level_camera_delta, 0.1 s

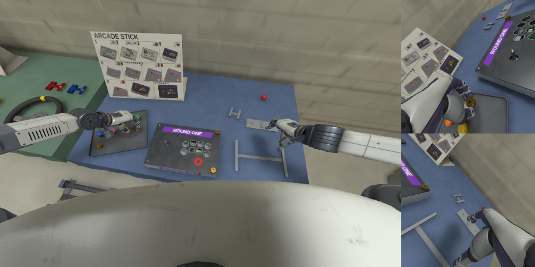R 319 566 282, 0 100 0, -19 0 98, 95, tips 15 -9 124, 23 101 126, 6 102 126, -10 40 66, -21 39 60. L -338 632 365, 0 100 0, -63 0 -78, 18, tips 15 -31 124, 24 -64 125, 6 -64 125, -10 -42 56, -22 -41 51. Base. Head -3 62. Camera 729, 0 88 47, 100 0 0

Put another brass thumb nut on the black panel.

R500500500500500500499t500500500i500502500m500500500r500500500l500500500 L554488518500500500485t501492498i499504499m500504499r500500500l500500500 B500500500
